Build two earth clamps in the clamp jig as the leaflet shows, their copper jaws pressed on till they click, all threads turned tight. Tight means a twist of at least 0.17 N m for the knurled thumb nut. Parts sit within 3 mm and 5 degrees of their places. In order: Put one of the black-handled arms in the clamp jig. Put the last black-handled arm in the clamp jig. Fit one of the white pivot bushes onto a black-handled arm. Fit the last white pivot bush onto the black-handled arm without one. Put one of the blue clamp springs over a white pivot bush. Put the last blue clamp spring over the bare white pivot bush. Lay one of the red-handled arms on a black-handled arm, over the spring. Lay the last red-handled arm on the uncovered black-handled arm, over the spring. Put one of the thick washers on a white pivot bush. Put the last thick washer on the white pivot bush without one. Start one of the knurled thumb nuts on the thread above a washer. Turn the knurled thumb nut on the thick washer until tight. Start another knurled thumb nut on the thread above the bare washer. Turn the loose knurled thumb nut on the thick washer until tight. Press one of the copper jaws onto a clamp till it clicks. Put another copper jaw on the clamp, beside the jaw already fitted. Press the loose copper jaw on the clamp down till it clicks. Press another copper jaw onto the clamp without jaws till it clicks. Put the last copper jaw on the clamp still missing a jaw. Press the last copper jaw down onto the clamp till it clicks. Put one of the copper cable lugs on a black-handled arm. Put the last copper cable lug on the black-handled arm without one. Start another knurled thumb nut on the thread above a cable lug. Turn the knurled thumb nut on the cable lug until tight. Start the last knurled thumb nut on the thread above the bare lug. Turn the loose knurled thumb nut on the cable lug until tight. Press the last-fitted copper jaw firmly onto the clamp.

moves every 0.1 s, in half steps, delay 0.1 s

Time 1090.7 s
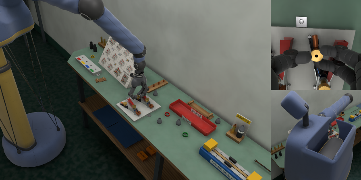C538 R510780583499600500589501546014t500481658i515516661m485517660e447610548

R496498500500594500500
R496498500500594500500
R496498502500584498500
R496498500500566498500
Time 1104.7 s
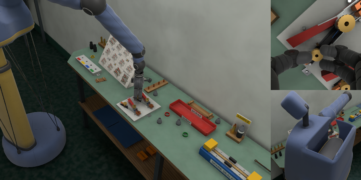C538 R510780584501600501477501403013t500482658i515516660m485518661e449606551

R498498500500592498500
R498498500500592498500
R498498500500594500500
R498498498500594500500
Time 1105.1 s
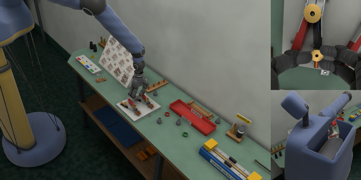C538 R511780584501600500419501442013t500482659i515516661m485518661e449606551

R498498498500592500500e504518502
R498498498500592500500
R500498498500594500500
R498498498500594500500
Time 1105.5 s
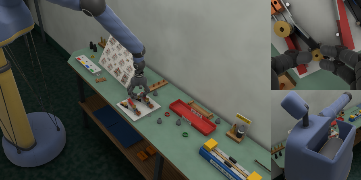C538 R511780583501600500400501509013t500482659i515516661m485518661e449607550

R498500498500594498500
R498500498498592500500
R498500498500592500500
R498502498500592500500
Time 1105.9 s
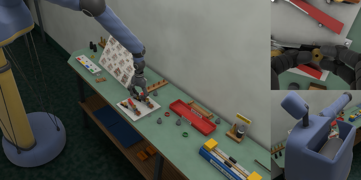C538 R510780583500600499431501572013t500482659i515516661m485518661e449607551

R498502498500592500500
R498502498500594500500e504518506
R498504498500594500500
R498502498500594500500
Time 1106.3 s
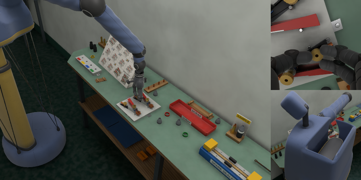C538 R510780583499600499486501599013t500482659i515516661m485518661e449608550

R498502498498594500500
R498502498498594500500
R498502498500594500500
R498502498500594500500
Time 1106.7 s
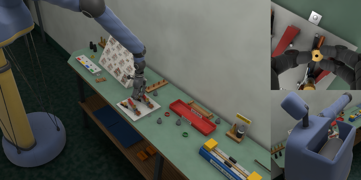C538 R510780583499600499561501579013t500482659i515516661m485518661e449608550

R498502498500596500500
R498504498500590498500m500477486
R498502496500576498500
R498500494500552500500i500486490
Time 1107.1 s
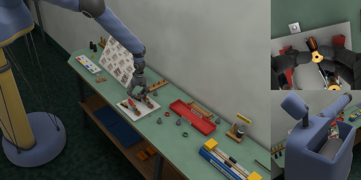C538 R510781584499600500597501524010t500482658i515511659m485519661e448608550

R498502494500526500500t500522486i500489492m500475485
Ri500494496m500474484
Rt500520487i500498500m500474485
hold
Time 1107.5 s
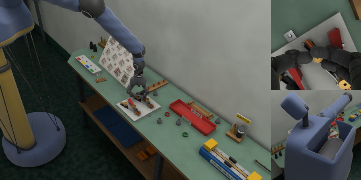C538 R509781584499600500600501507005t500483658i515500651m485521662e448608549

R500500492
R500498492
R500496492t500511493m500484492
Rt500501499i500500499m500498499
Rt500499500i500502500m500501500
Rt500497500i500503500m500503500
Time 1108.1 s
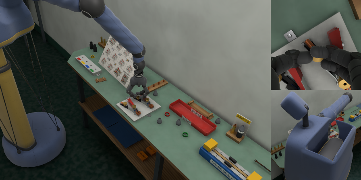C538 R509780584499600500600501507004t500483658i515500652m485520662e448608549

Rt500496500i500504501m500506500
Rt500492501i500512503m500508500
Rt500492500i500520505m500507499
Ri500519506m500502499
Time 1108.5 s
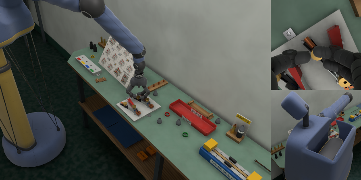C538 R510781583499600500600501507021t500476659i515511655m485528662e448608549

R498496500i500514505m500498499
Ri500508503m500497499
Ri500506503
hold
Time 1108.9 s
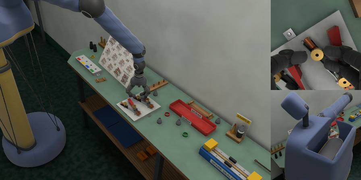C538 R510780583499600500600501507030t500473658i515525659m485526661e448608549

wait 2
R498496502
Rt500505501i500496500m500495500
Ri500495500
R498498500t500505500i500495500m500495500
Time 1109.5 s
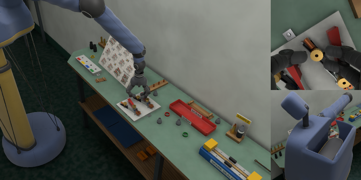C538 R510780583499600500600501507027t500475659i515524660m485524660e448608549

Rt500503500i500495500m500495500
Rt500503500i500495500m500495500
Ri500495500m500495500
Rt500503500i500495500m500495500
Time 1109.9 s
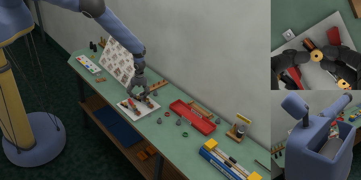C538 R510781584499600500600501507016t500479659i515518660m485518660e448608549

Rt500498500i500495500m500495500
Rt500500499i500499499m500499499
Rt500503498i500498498m500498498
Rt500506497i500498498m500497498
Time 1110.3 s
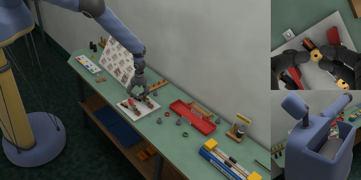C538 R510781584499600500600501507014t500479659i515515660m485516661e448608549

Rt500507497i500496498m500495498
hold
Ri500495497m500494497
Rt500506497
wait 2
Rt500512494i500490495m500489494
R498498500t500519489i500484491m500483490
Rt500523486i500480489m500480488
R496500500500504500500t500523485i500480488
R498500500500516500500t500524485m500479487
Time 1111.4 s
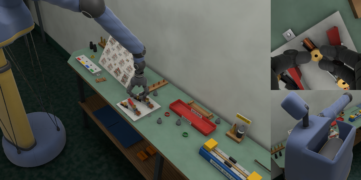C538 R510781584499600500600501506013t500481659i515516660m485516661e448608549

R498500500500530500500t500523485
R496500500500538500500
R496502498500538500500
R496502498500526500500
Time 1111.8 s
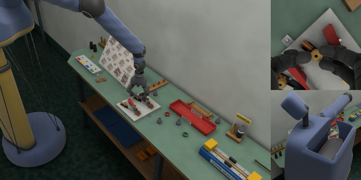C538 R510781584499600500598501482012t500481659i515513660m485517661e448608550

hold
hold
R496498496
R496496496t500518490i500487492m500482490
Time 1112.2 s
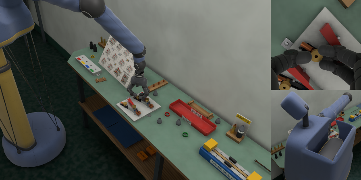C538 R510781584499600500598501478012t500481658i515513660m485517661e448608550

Rt500506497i500495497m500493497
Rt500499500i500501500m500501500
Rt500498500i500503500m500502500
Rt500496500i500504500m500504500
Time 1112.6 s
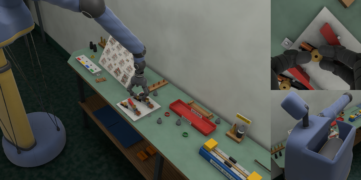C538 R510780584499600500598501478013t500480658i515514661m485518661e448608549

Rt500496500i500504500
Rt500499500i500503500
Ri500504500m500500499
hold
hold
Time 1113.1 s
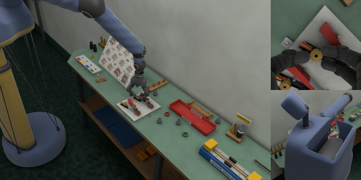C538 R510781584499600500597501477020t500478658i515520661m485521661e448608549

hold
R498488500
R498476500
R496458500
R498440500500498500500
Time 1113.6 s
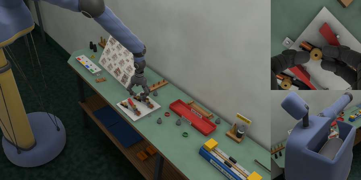C538 R510777584499600500597501478020t500478659i515520661m485520660e446606547

R502420500500486500500
R506406502500474500500t500497500i500504499m500504499
R508400504500460500500t500488501i500512499m500512499e477474475
R512400504500450500500t500484505i500520509m500520509e479476479
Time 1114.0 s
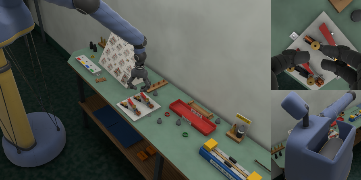C538 R511759584500600500600500492023t500477658i515522660m485522660e440598540

R512416504500452500500t500480515i500521517m500520517e488480488
R508434504500460500500t500480516i500516514m500515514e492486492
R504456504500474500500i500509508m500509508
R502474502500484500500i500506504m500507504
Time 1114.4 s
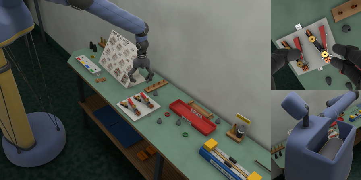C538 R514743585500600501597499525070t500452674i515545675m485545675e436593536

R500486500
Rt500499500
Ri500501500
hold
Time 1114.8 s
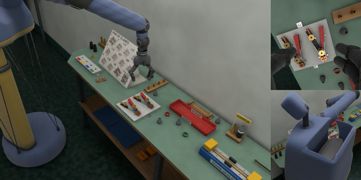C538 R514741585500600500596500529080t500448676i515550678m485551678e436592536

R498498498t500504500i500496499m500496500e512500512
R502502494500498500500t500511491i500488488m500488489
R508508490500494500500t500512488i500488487m500488488
R514516486500490500500t500512484i500488484m500487483
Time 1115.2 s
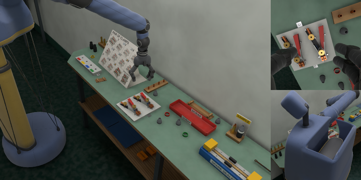C538 R515742584500600500595500530064t500455672i515542672m485542673e437592537

R519520481500490500500t500510489i500490491m500490490
R519522481500490500500i500489495m500490494
R519520479500488498500t500504498i500490499m500490499
R519518479500488498500t500503500i500494500m500495500
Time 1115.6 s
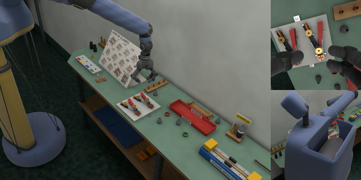C538 R520747580499600501592500538039t500467659i515529660m485529660e440594540

R517518479500488500500t500504500i500495500m500495500
R517520479498488500500t500506500i500496500m500495500
R519520479498490498500t500506500
R519520479500490498500
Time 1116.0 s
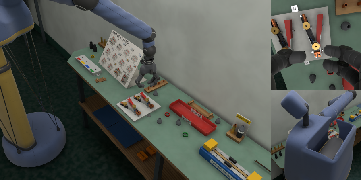C538 R525752576499600500589501547028t500472659i515522660m485523660e443597544

R519520479500488498500t500504500
R519518479500488498500t500499500
R519520481500488500500t500502498i500496498m500497498
R517520479500490500500t500502500i500499500m500500499
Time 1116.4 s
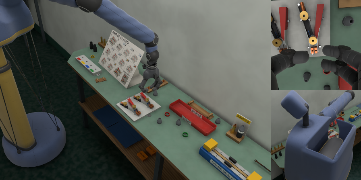C538 R530757571500600500584500554023t500475659i515521660m485521660e446601547

R517522479500490498500t500503499i500498499m500498499
R515524483500490498500t500501501i500501501m500501501
R510528488500492500500
R506530492
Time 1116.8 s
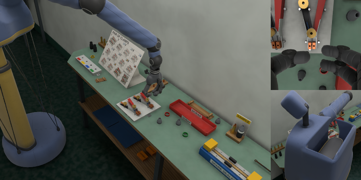C538 R534763567499600500580500561019t500478658i515519660m485520660e449605551

R500532496i500501500
R498528498498500498500
R498526500
R496526500
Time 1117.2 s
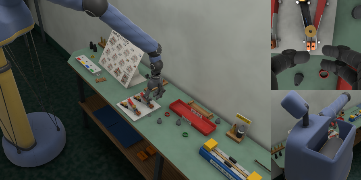C538 R535770566499600500579501561020t500478659i515520660m485520660e451609554

R496526498
R496524500
R498522502
R498516500
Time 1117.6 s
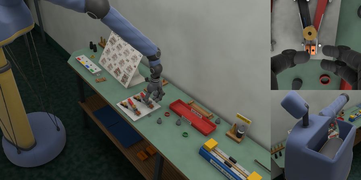C538 R535778567499600500579501561020t500478659i515521660m485520660e453613558

R498508498
R496504498
R496502500
hold
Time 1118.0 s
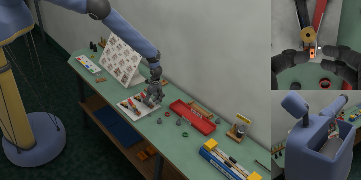C538 R535780566500600500579501561020t500478659i515521660m485520660e454615558

hold
hold
R496500496
R496506496
R496510496
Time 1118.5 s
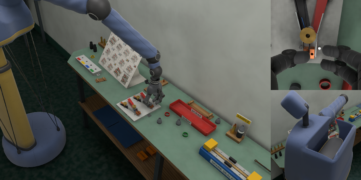C538 R535781566500600499579501561020t500478659i515521660m485520660e454615559

R498512498
R498514500
R498516500
R500516502t500498504
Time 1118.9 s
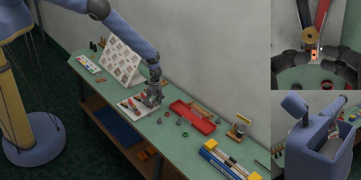C538 R534782565499600499579501561018t500480655i515521660m485520660e455617560

Rt500497506
Rt500496507
Rt500496508
hold
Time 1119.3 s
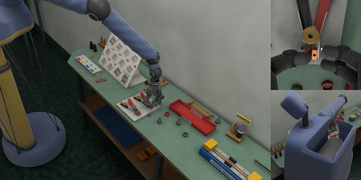C538 R534782565499600499579502561018t500480655i515521660m485520660e455617560

R500518502t500495509
R500522502
R500528502t500494509
R500534504t500493510
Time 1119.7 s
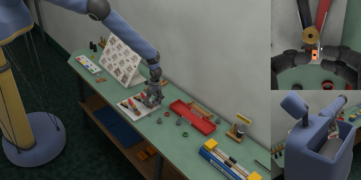C538 R534782565499600498579502561017t500481655i515521660m485520660e455617561

R502536504t500492511
R502538504t500491511
R502538504504498496500t500490512
Rt500489513
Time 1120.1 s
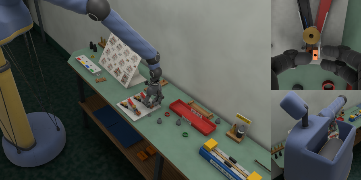C538 R534783565498600498579503561016t500482654i515521660m485520660e455619561

Rt500488514
Rt500487514
hold
R502530506t500486515
R502522504t500485515
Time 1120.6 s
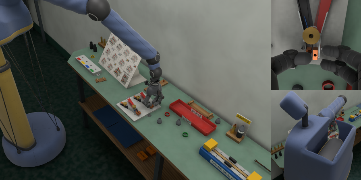C538 R534782565498600498579503561017t500480655i515521660m485520660e455618561

R500510504
R500500502t500485513
R498496504
R496496504
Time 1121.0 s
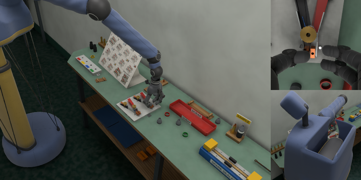C538 R535780566499600499579502561022t500476662i515521660m485520660e454616560

R494498502t500489507
Rt500491505
Rt500492504
Rt500493503
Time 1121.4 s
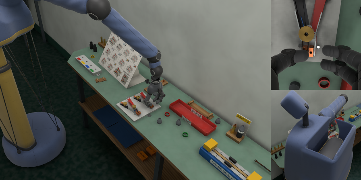C538 R536780566500600499579501561023t500475664i515521660m485520660e454615559

R492502498t500494502
R492494500t500494501
R494482500t500496500
R496464500t500500498
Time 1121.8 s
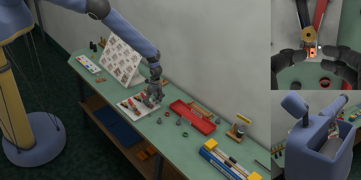C538 R535778566500600500579500562028t500470665i515521660m485520660e453613557

R498452500t500506495
R496458500t500507495
R496470500
Rt500503498
